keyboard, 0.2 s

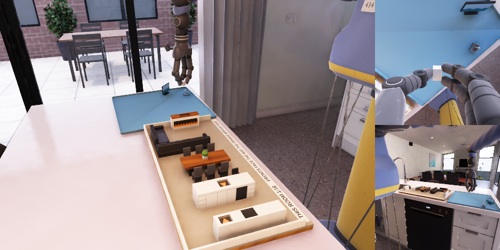R -37 380 1236, -3 100 3, 50 -1 86, 15, tips 0 -20 176, 15 17 179, -15 18 178. Base. Camera 515, -1 45 89, 100 3 0

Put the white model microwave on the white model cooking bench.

> d6 f1 s47 e8 x14
